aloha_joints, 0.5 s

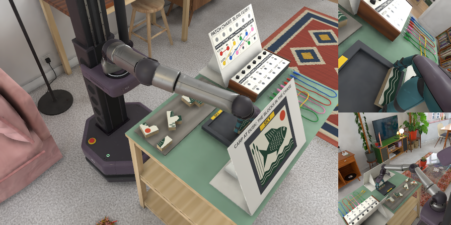R joints 16 69 56 45 -15 72 -76, 689 149 788, 0 0 -100, 2 100 0, 96, tips 15 -10 124, 24 103 125, 6 103 126, -10 42 57, -22 42 52. Torso joints 496. Base. Camera 955 -614 1725, -43 48 -76, 74 68 1
[0.272, 1.203, 0.974, 0.787, -0.259, 1.249, -1.335, 1.00, 0.015, -0.010, 0.124, 0.024, 0.103, 0.125, 0.006, 0.103, 0.126, -0.010, 0.042, 0.057, -0.022, 0.042, 0.052, 0.496, 0.000, 0.000, 0.000]

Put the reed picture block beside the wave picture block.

[0.265, 1.188, 0.976, 0.771, -0.254, 1.272, -1.325, 0.88, 0.015, 0.001, 0.124, 0.023, 0.093, 0.125, 0.006, 0.093, 0.125, -0.010, 0.040, 0.066, -0.022, 0.039, 0.059, 0.496, 0.000, 0.000, 0.000]
